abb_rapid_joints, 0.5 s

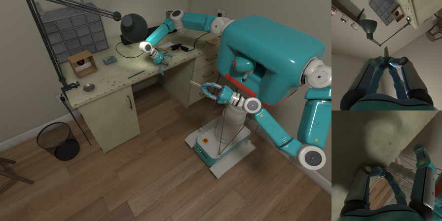R joints 23 82 -40 87 107 -105 -101, 256 -509 760, -61 29 -74, -14 87 47, 0, tips 0 -8 117, 75 0 121, 0 2 117, -75 0 122. L joints 39 39 -48 134 8 -28 50, 401 -14 994, 48 -87 7, -4 -10 -99, 3, tips 0 8 123, 5 0 122, 0 -9 123, -5 0 123. Torso joints 356. Camera 881 372 1540, -37 -52 -77, -82 57 1
T_ROB_R: MoveAbsJ [23.1,81.9,-39.9,86.7,107.1,-104.5,-100.9], vmax, fine, tool0;
T_ROB_R: g_MoveTo 0.0;
T_ROB_R: Set_thumb [0.0,-7.9,116.8];
T_ROB_R: Set_index [75.3,0.0,121.4];
T_ROB_R: Set_middle [0.0,2.0,117.3];
T_ROB_R: Set_ring [-75.1,0.0,122.3];
T_ROB_L: MoveAbsJ [39.0,39.1,-48.2,133.7,7.6,-27.8,50.4], vmax, fine, tool0;
T_ROB_L: g_MoveTo 3.4;
T_ROB_L: Set_thumb [0.0,8.0,122.5];
T_ROB_L: Set_index [5.4,0.0,122.3];
T_ROB_L: Set_middle [0.0,-8.8,123.0];
T_ROB_L: Set_ring [-5.2,0.0,123.0];
Set_torso [355.7];

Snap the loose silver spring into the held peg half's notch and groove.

T_ROB_R: MoveAbsJ [23.1,81.8,-40.0,86.6,107.1,-104.4,-100.9], vmax, fine, tool0;
T_ROB_R: Set_thumb [0.0,-8.4,117.9];
T_ROB_R: Set_index [75.3,0.0,121.8];
T_ROB_R: Set_middle [0.0,-1.7,115.0];
T_ROB_R: Set_ring [-74.4,0.0,122.0];
T_ROB_L: MoveAbsJ [39.0,39.0,-48.2,133.7,7.6,-27.9,50.4], vmax, fine, tool0;
T_ROB_L: g_MoveTo 0.0;
T_ROB_L: Set_thumb [1.0,-16.0,104.5];
T_ROB_L: Set_index [-24.6,-3.0,95.2];
T_ROB_L: Set_middle [1.0,27.2,89.0];
T_ROB_L: Set_ring [29.8,-3.0,88.0];
